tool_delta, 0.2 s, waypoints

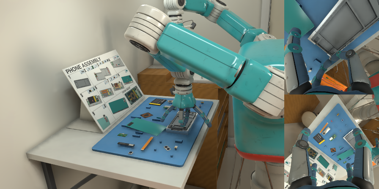R 135 215 1122, 0 100 0, -40 0 -91, 126, tips 0 -73 123, 72 0 123, 0 72 123, -72 0 123. L 121 434 851, 0 100 -1, 42 1 91, 5, tips 0 8 111, 89 0 113, 0 -10 111, -89 0 113. Base. Camera 480, -3 33 94, 100 9 0

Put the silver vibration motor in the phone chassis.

R500500499500500499500 L500505508499501500495t500498498i500500500m500503498r500500500 B500500501
